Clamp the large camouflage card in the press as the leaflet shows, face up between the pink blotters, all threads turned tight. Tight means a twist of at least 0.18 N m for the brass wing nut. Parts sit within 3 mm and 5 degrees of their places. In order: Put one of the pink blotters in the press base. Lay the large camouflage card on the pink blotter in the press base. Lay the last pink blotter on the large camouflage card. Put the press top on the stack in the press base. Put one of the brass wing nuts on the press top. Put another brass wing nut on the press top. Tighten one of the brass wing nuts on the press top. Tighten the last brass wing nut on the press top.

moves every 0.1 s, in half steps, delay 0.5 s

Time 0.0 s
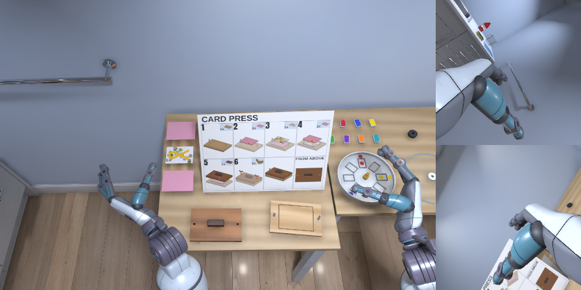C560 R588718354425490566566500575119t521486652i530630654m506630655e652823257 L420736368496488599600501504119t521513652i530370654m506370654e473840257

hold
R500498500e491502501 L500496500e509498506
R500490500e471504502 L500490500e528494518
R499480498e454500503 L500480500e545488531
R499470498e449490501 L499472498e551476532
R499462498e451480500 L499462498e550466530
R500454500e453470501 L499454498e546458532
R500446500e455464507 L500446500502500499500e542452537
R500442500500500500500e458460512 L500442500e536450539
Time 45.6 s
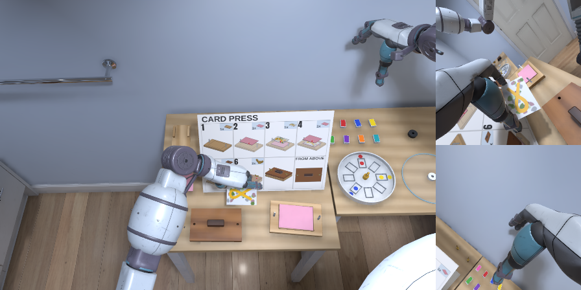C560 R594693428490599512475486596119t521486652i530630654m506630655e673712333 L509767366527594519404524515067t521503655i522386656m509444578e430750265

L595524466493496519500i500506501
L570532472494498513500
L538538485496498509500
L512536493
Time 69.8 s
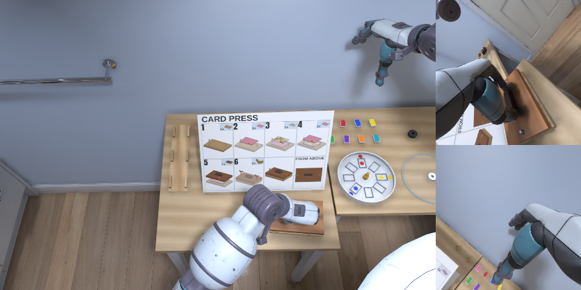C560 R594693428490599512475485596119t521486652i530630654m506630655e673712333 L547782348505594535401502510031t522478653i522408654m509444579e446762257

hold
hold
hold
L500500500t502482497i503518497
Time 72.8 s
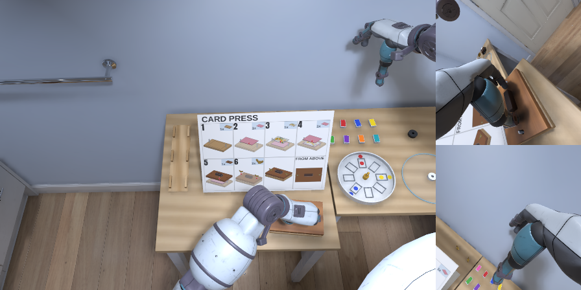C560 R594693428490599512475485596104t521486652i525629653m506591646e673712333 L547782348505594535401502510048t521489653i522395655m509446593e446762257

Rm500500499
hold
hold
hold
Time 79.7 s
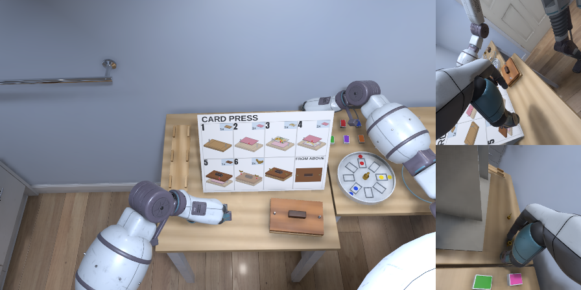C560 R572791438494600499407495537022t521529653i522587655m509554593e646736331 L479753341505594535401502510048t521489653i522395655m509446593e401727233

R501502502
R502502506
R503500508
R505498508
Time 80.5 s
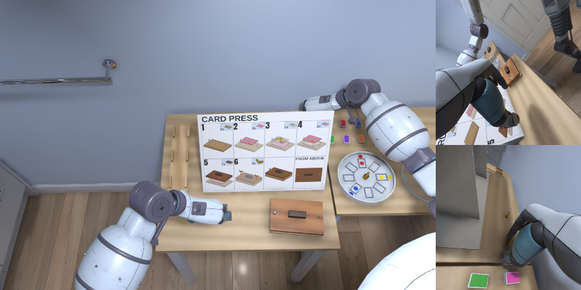C560 R572791440494600498407495538022t521529653i522587655m509554593e646736332 L479753341505594535401502510048t521489653i522395655m509446593e401727233

R502500506501500502500
R493500507502500503500
R485500507502500506500
R484498508503500508500
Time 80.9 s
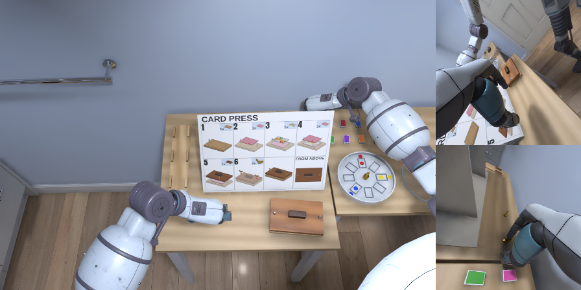C560 R574791442494600499407495537022t521529653i522587655m509554593e645735333 L479753341505594535401502510048t521489653i522395655m509446593e401727233

R488498507
R492500505502502503500
hold
R497502499501500502500
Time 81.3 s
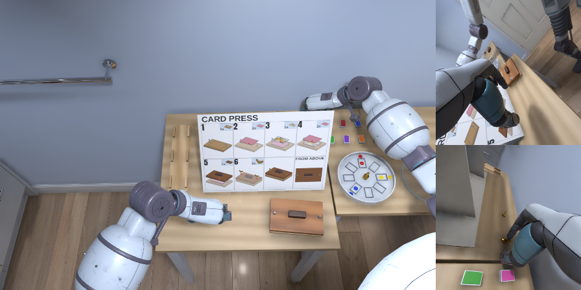C560 R572791443492600499408493537022t521529653i522587655m509554593e644736334 L480753341505594535401502510048t521489653i522395655m509446593e401727233

hold
R500500500
hold
hold
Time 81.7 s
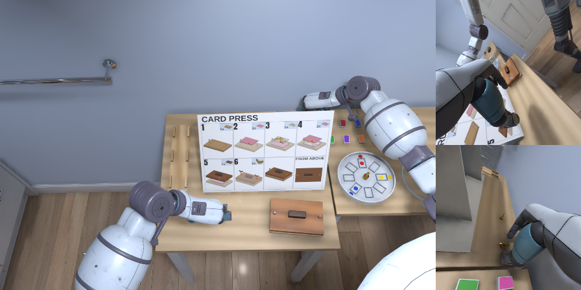C560 R570791444489599501408490538022t521529653i522587655m509554593e643736334 L479753341505594535401502510048t521489653i522395655m509446593e401727233

R499500503500496500500t500502500i500499500
R499500506502490499500t500506500i501496500
R498500508502490499500
R499502506502492499500t500505500i500496500
R499502503502494499500t500504500i500496500
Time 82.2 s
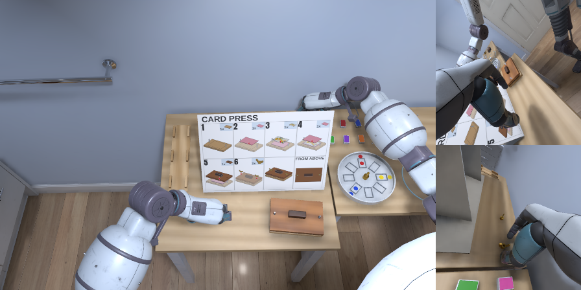C560 R570791444489599501408489538022t521529653i522587655m509554593e643736334 L479753341505594535401502510048t521489653i522395655m509446593e401727233

Rt500504500i500496500
Rt500501500i500499500
Rt500506498i501494498m500500499
Rt500501500i500499500m499500500
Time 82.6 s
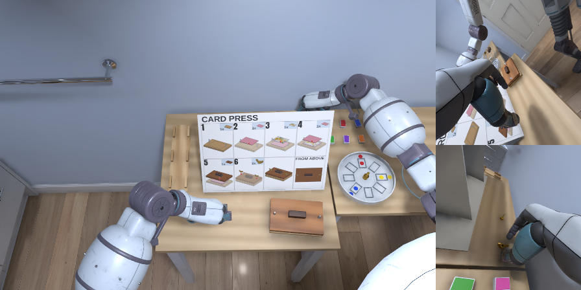C560 R570791445489599501406489532014t522534653i523583655m509554593e641735336 L479753341505594535401502510048t521489653i522395655m509446593e401727233

Rt499503500i500498500m500500501
Ri500499501m500500501
Rt500504500i500497500
Rt500504500i500497500
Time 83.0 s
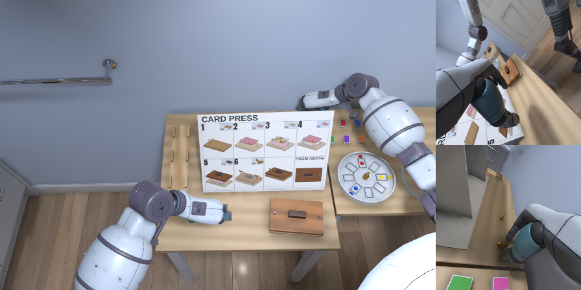C560 R570791445490599502405489531008t522538653i523579654m509554593e641735336 L479753341505594535401502510048t521489653i522395655m509446593e401727233

Rt500504500i500496500
Rt500504500
Rt500504500i500496500
Rt500504500i500496500
Rt500504500i501496500
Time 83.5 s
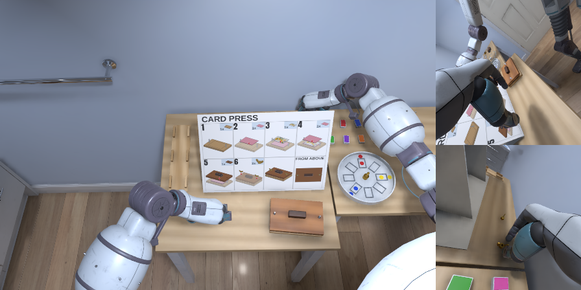C560 R570791446490599502405490531002t521542653i524576655m509554593e641735336 L479753341505594535401502510048t521489653i522395655m509446593e401727233

Rt500504500i501496500
Rt500501499i500498499
Rt501506498i501493498m500500497
Rt501511496i502489496m500499496
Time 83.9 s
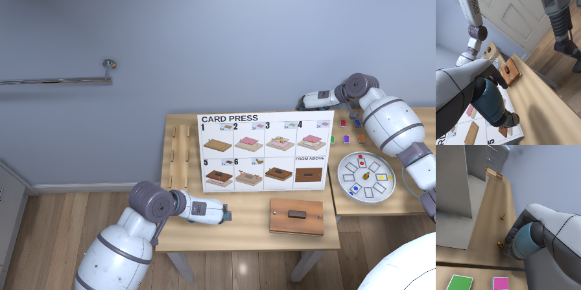C560 R570791446490599502405490531000t521547653i524572655m509554593e641735336 L479753341505594535401502510048t521489653i522395655m509446593e401727233

Rt501513495i502488495m500499496
Rt501513495i502488495m500500496
Rm500500496
Rt502512496m500500496
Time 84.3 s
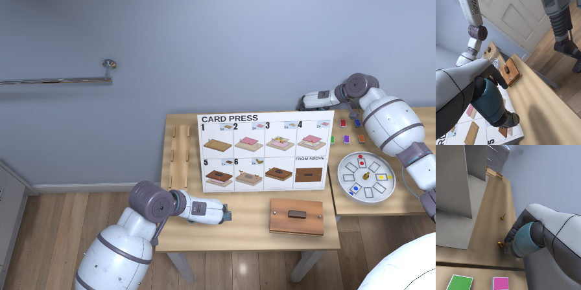C560 R570791445490599502405490531000t521549653i524569655m509554593e641735336 L479753341505594535401502510048t521489653i522395655m509446593e401727233

Rm500500496
hold
Rm500500496
hold
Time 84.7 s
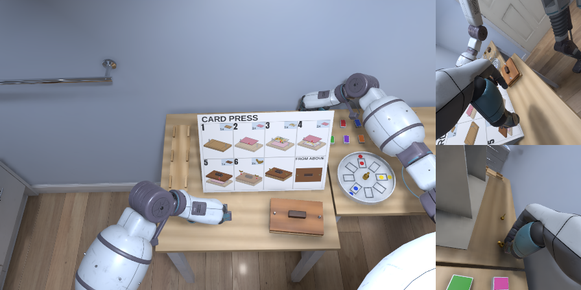C560 R570791446490599502405490531000t521551652i525568654m509554587e641735336 L479753341505594535401502510048t521489653i522395655m509446593e401727233

hold
Ri502488496m500501498
hold
R500498500
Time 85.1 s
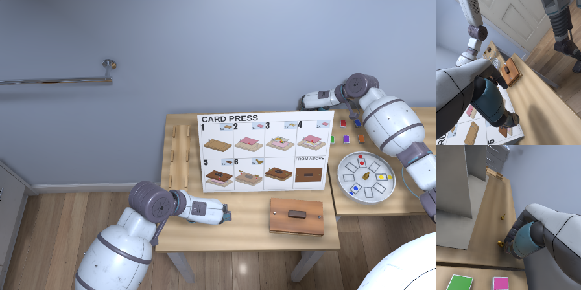C560 R570791446490599502405490531000t521551652i525568654m509554583e641735336 L479753341505594535401502510048t521489653i522395655m509446593e401727233

hold
hold
hold
R500494500
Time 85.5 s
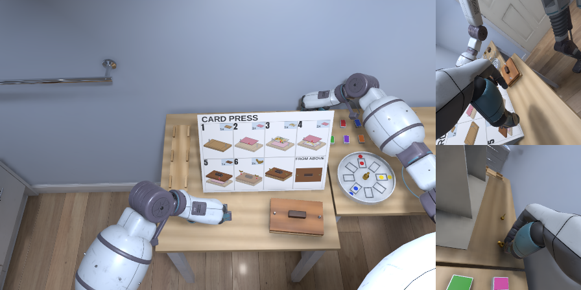C560 R570791446490599502405490531000t521551652i525568654m509555579e641735336 L479753341505594535401502510048t521489653i522395655m509446593e401727233

R500484500
R500474500
R500472500
R500480500
R500490500
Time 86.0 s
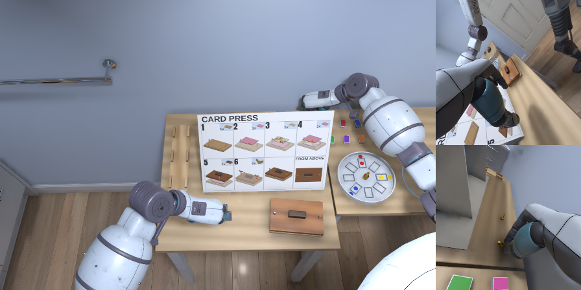C560 R570791445490599502405490531000t521551652i525568654m509555579e641735336 L479753341505594535401502510048t521489653i522395655m509446593e401727233

hold
hold
R519486493
R541472483500502500500
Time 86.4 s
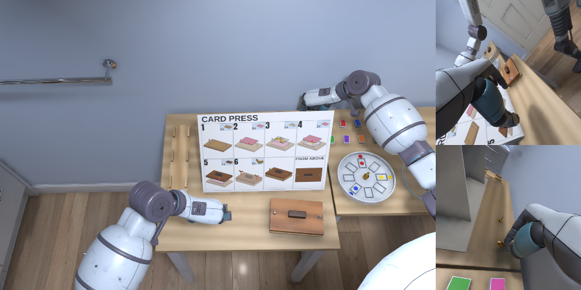C560 R570786445490599502405490531000t521551652i525568654m509555579e642734336 L479753341505594535401502510048t521489653i522395655m509446593e401727233

R567454475
R579446464500504500500
R581448449500506500500
R572458431498508501500
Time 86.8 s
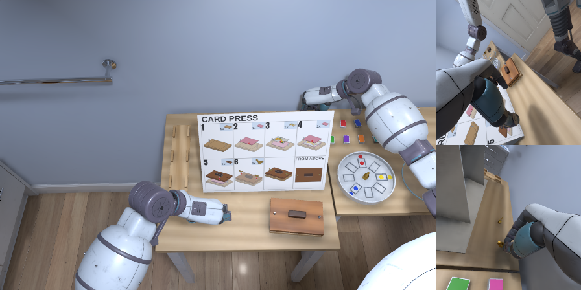C560 R571785445490599502405490530000t521551652i525568654m509555579e643734336 L479753341505594535401502510048t521489653i522395655m509446593e401727233

R555472411498510501500
R541480401498512501500
R529490392497512499500
R522494389497514499500t503512496m500501499
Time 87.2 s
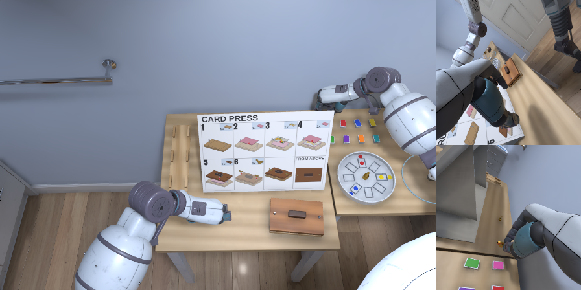C560 R586775438490599503406490533000t521551652i525568654m509555579e658732328 L480753341506594535401502510048t521489653i522395655m509446593e401727233

R520498388498514501500
R517500388498514501500
R505498388498514501500
R490498390498516501500
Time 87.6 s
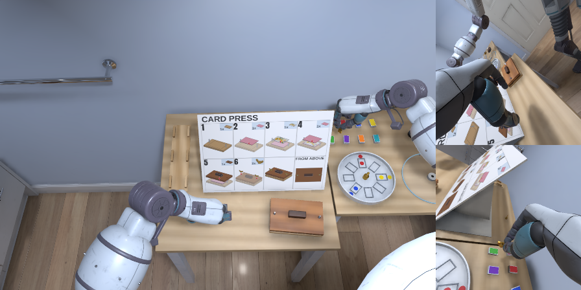C560 R595770419490599503409490541000t521551652i525568654m509555579e675731311 L479753341506594535401502510048t521489653i522395655m509446593e401727233

R471500393498518501500
R453502399500518500500
R440502405500518500500
R432504411500518500500
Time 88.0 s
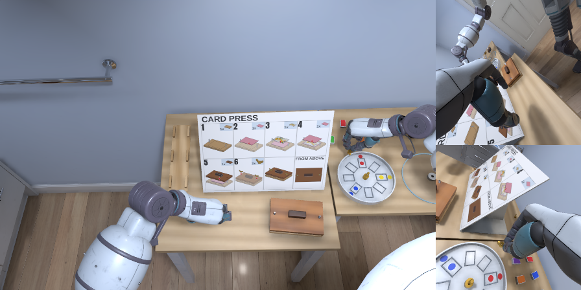C560 R598770397491599504414490550000t522550652i525568654m509556578e690727292 L480753341506594535401502510048t521489653i522395655m509446593e401727233

R428502413498518501500
R427502414500518500500e453566447
R433504419499518498500
R441508429499516498500
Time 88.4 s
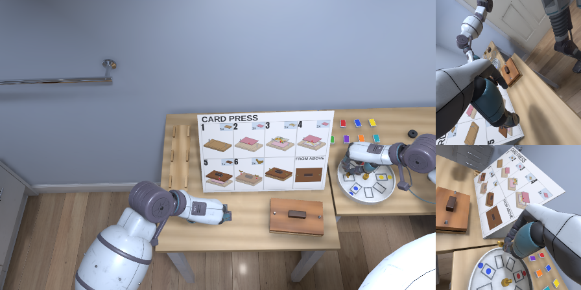C560 R590770376491599505421489560000t522550652i525568654m509556578e695727278 L479753341506594535401502510048t521489653i522395655m509446593e401727233

R459516450500510500500
R476524470500506500500
R491518489
hold
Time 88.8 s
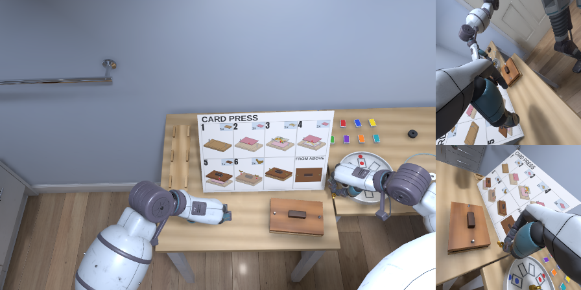C560 R576770359492599506429490570000t522550652i525568654m509556578e686740267 L480753341505594535401502510048t521489653i522395655m509446593e401727233

hold
R500500500
hold
R497504495
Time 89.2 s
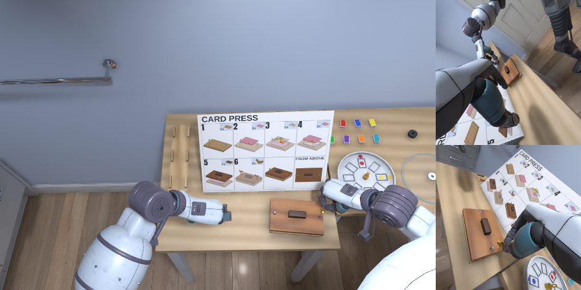C560 R570774351492599507433490574000t522550652i525568654m509556578e680746261 L479753341505594535401502510048t521489653i522395655m509446593e401727233

R493514488497500499500
R490520485496500500500
R494520490
R497514495
R499508498
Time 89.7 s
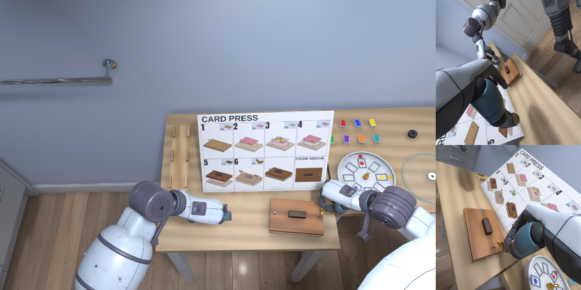C560 R570774351492599507433490574000t522550652i525568654m509556578e680746261 L479753341505594535401502510048t521489653i522395655m509446593e401727233

hold
hold
hold
R498502501
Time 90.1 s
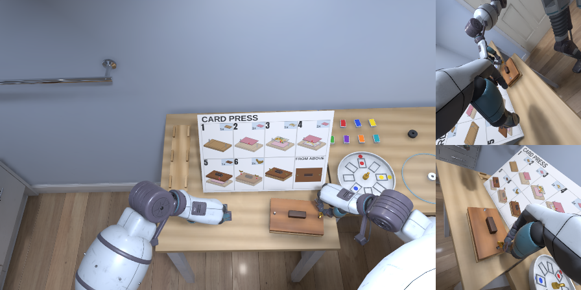C560 R568777349492600505433491574000t522550652i525568654m509556578e679747259 L479753341505594535401502510048t521489653i522395655m509446593e401727233

R499504503
R501506502
R501506502
R500506500
R498506501
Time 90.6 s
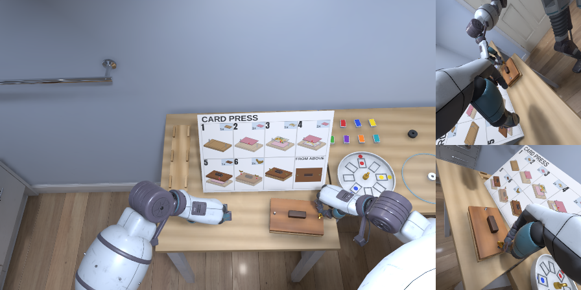C560 R568778349492600505433491574000t522550652i525568654m509556578e679747259 L479753341505594535401502510048t521489653i522395655m509446593e401727233

R500506500
R500506500
hold
R500502500
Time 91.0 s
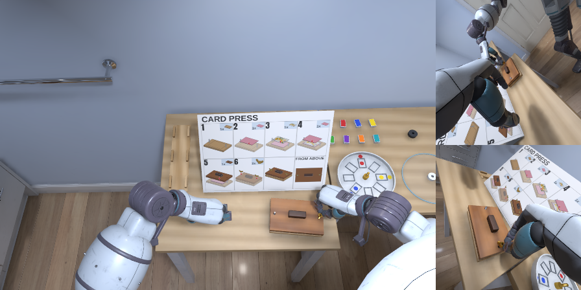C560 R568779349492600505433491574000t522550652i525568654m509556578e679747259 L479753341505594535401502510048t521489653i522395655m509446593e401727233

hold
hold
Rt502506498i501494498
Rt499500500i500499500
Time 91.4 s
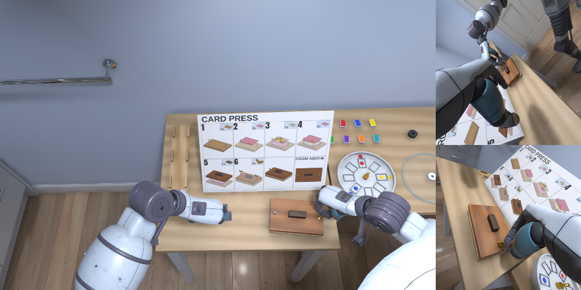C560 R568780349492600505433491574000t522550652i525568654m509556578e679747258 L479753341505594535401502510048t521489653i522395655m509446593e401727233

Rt500499500i500501500
R500500500
Rt501500500i500501500
Rt501499500i500501500
Rt500495500i499505500m500500501
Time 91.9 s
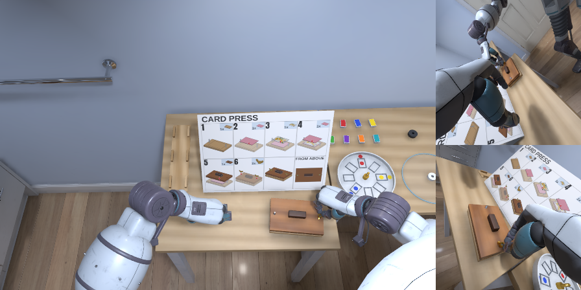C560 R568780349492600505433491574000t522550653i525568655m509556578e679747258 L479753341505594535401502510048t521489653i522395655m509446593e401727233

Rt500488500i499509500m500500502
Rt499487500i498512500m500499509
Rt500487500i498512500m500499506
Rt500490500i498510500m500499509
Rm500500506
Rm500500506
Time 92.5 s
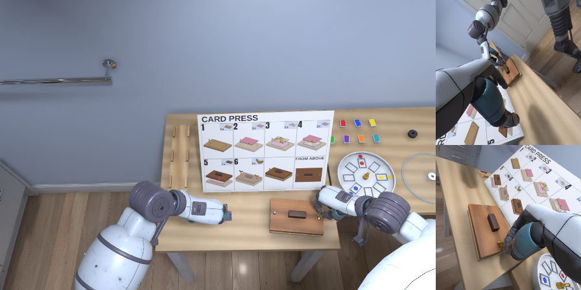C560 R568780349492600505433491574002t522543653i524574655m509556579e679747258 L479753341505594535401502510048t521489653i522395655m509446593e401727233

hold
hold
hold
hold
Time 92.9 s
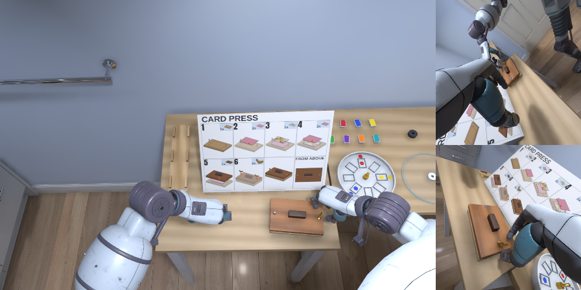C560 R568780349492600505433491574021t522529653i522588655m509554590e679747258 L479753341505594535401502510048t521489653i522395655m509446593e401727233

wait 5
R501472502
R505446508500498500500
R529440534502492499500
R553458561502484499500e553442559
R573476582503480498500e563426559
R578488586504478500500e562422553
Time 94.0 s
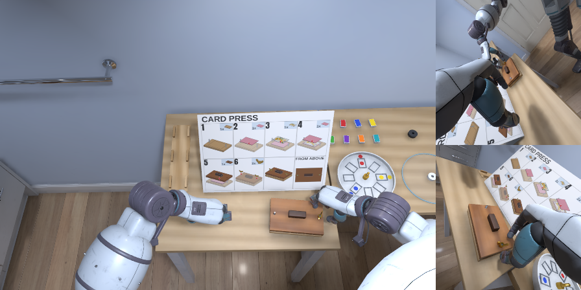C560 R568780349492600505433491574023t522528653i522589655m509554592e679747259 L479753341505594535401502510048t521489653i522395655m509446593e401727233

R579496588504476500500e556424552
R578498586504476500500e545430549
R574496588504478500500e531440549
R569498591504478500500e515456550
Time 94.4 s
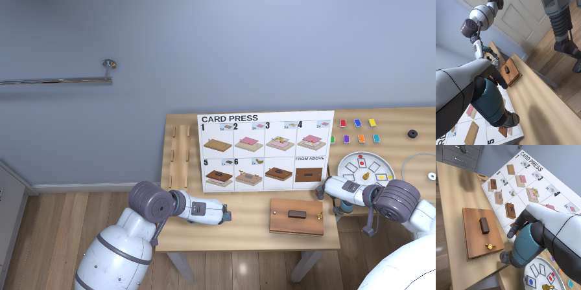C560 R575770357492600505428491569023t522528653i522589655m509554592e688737269 L479753341505594535401502510048t521489653i522395655m509446593e401727233

R556500600504476500500e495482560
R540502605503476498500e474506571
R518504611505476497500
R501502615506476498500
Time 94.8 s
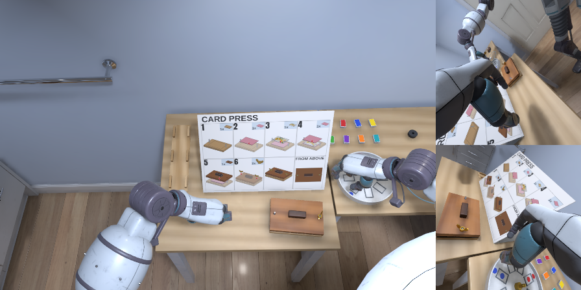C560 R591769375492599507418490556023t522528653i522589655m509554592e697723279 L479753341505594535401502510048t521489653i522395655m509446593e400727233

R490506612505474497500
R486506613505476497500
R481506613506476498500
R474510609506478498500
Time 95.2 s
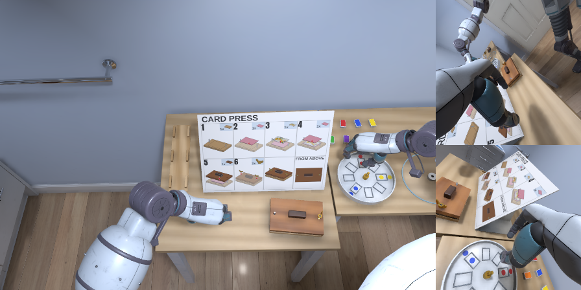C560 R601769395492599509410489541023t522528653i522589655m509554592e693723293 L480753341505594535401502510048t521489653i522395655m509446593e400727233

R459516599505478497500
R438524586505480497500
R416534562505484497500
R403540537505490497500
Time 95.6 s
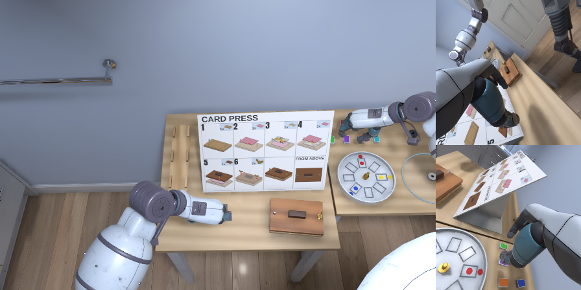C560 R599770418491599511404489525023t522528653i522589655m509554592e678728313 L479753341505594535401502510048t521489653i522395655m509446593e400727233

R401540522505492497500
R410536514503494498500
R426528511503496501500
R445522506503498501500
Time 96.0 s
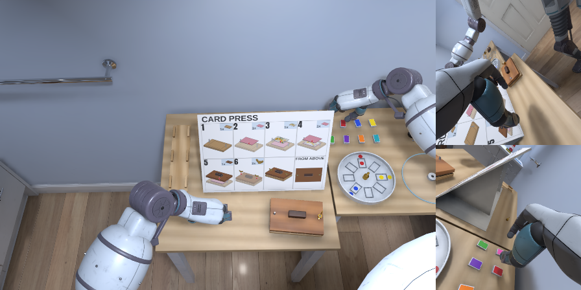C560 R589774438490599512401489509023t522528653i522589655m509554592e659729331 L480753341505594535401502510048t521489653i522395655m509446593e400727233

R470512505502498499500
hold
R500500500
hold
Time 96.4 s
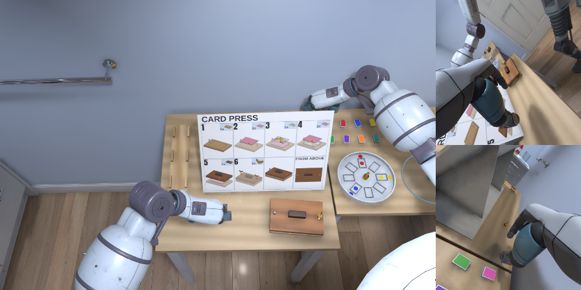C560 R570781442490599513401490503023t522528653i522589655m509554592e645732337 L479753341505594535401502510048t521489653i522395655m509446593e400727233

hold
hold
hold
Re519480507
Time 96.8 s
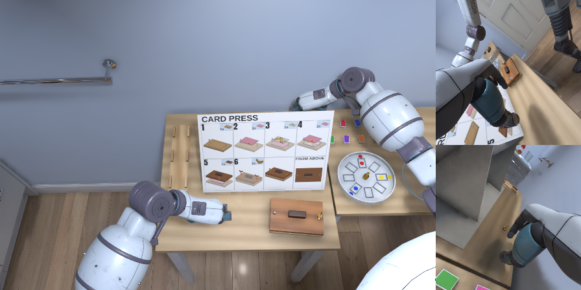C560 R565783443491599514400490502023t522528653i522589655m509554592e642732338 L479753341505594535401502510048t521489653i522395655m509446593e400727233

Re533464515
Re539452518
Re535454518
Re532452517
Re529452520
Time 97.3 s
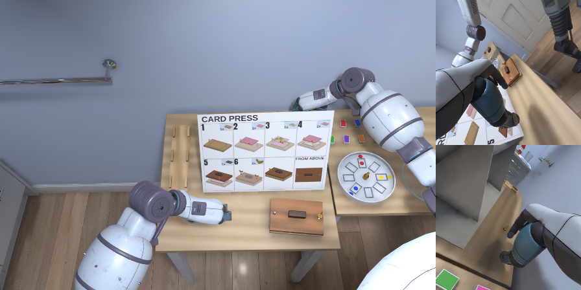C560 R565784443490599514401490502023t522528653i522589655m509554592e643731338 L479753341505594535401502510048t521489653i522395655m509446593e400727233

Re526452519
Re523452518
Re519454519
Re516452518
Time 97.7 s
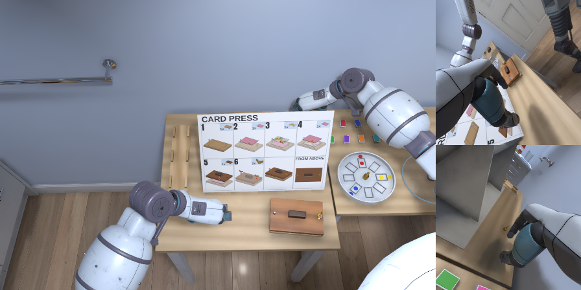C560 R565784443491599514400491502023t522528653i522589655m509554592e650722342 L480753341505594535401502510048t521489653i522395655m509446593e401727233

Re513454518
Re510460515
hold
hold
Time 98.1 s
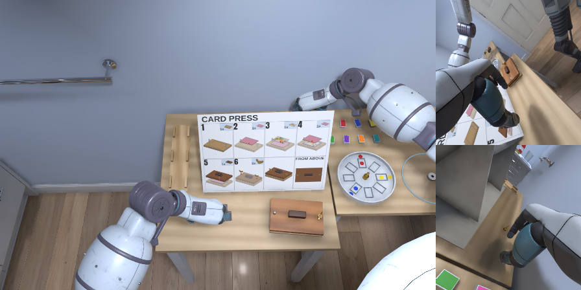C560 R565784443491599514400491502023t522528653i522589655m509554592e655712346 L479753341505594535401502510048t521489653i522395655m509446593e400727233

R486506490501496497500
R470514479501492494500
R458518474500488493500
R456520478500490493500e474500514
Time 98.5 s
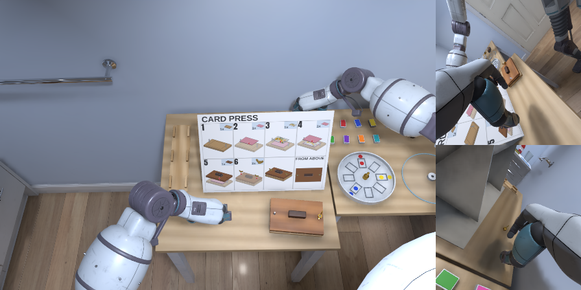C560 R565784443491599514400490502023t522528653i522589655m509554592e657705349 L479753341505594535401502510048t521489653i522395655m509446593e401727233

R452516488500494496500e470500516
R453516497e466504514
R458518501
R465516505
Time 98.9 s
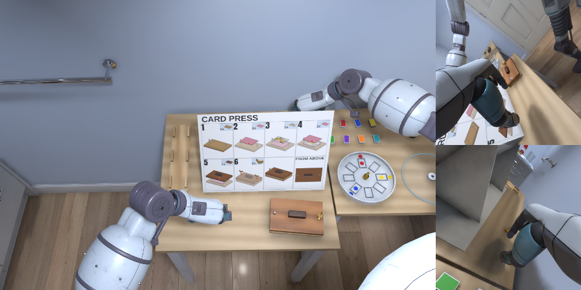C560 R561786440492599514400492498023t522528653i522589655m509554592e654706350 L480753341505594535401502510048t521489653i522395655m509446593e401727233

R479510504
hold
R500498500
hold
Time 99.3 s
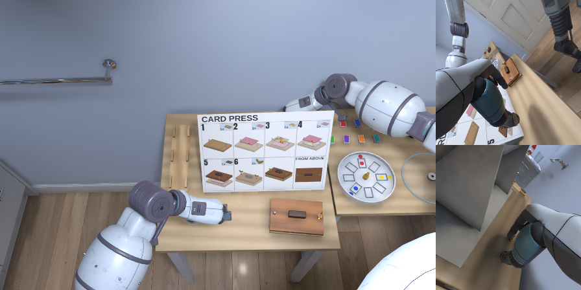C560 R552789438495599513400495494023t522528653i522589655m509554592e648706353 L479753341505594535401502510048t521489653i522395655m509446593e401727233

hold
R500502500
R500504500
R500506500
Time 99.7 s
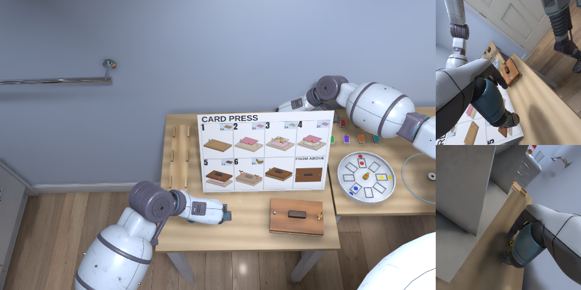C560 R548791439495599514400495495023t522528653i522589655m509554592e645707354 L479753341505594535401502510048t521489653i522395655m509446593e401727233

R500506500
R500506500
R500506500
R500500500
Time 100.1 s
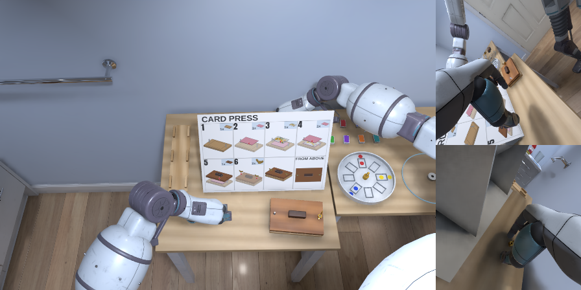C560 R549791439494599514400495495023t522528653i522589655m509554592e645707353 L479753341505594535401502510048t521489653i522395655m509446593e401727233

Rt500499501
hold
hold
Rt499499500
